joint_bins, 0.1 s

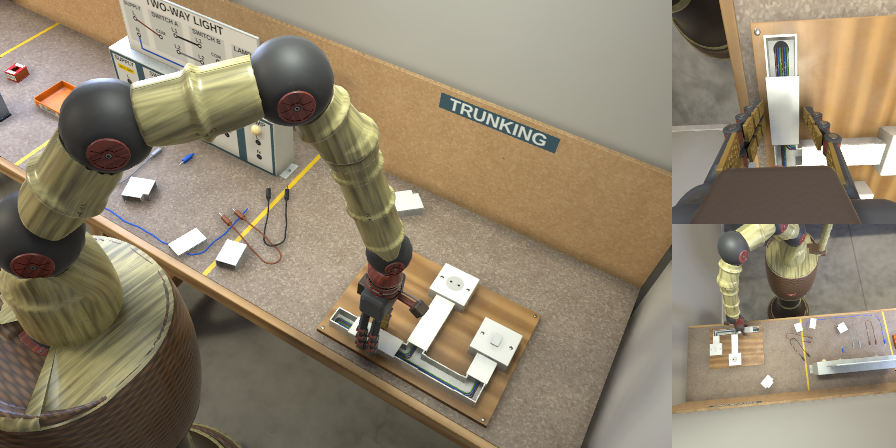R joints 40 38 31 92 1 18 -136, 440 -346 50, 0 0 -100, 100 8 0, 59. Torso joints 416. Base. Camera -166 -656 1176, 53 37 -76, 60 -80 3

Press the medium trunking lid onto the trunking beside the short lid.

128 128 128 128 128 128 128 115 128 128 128 128
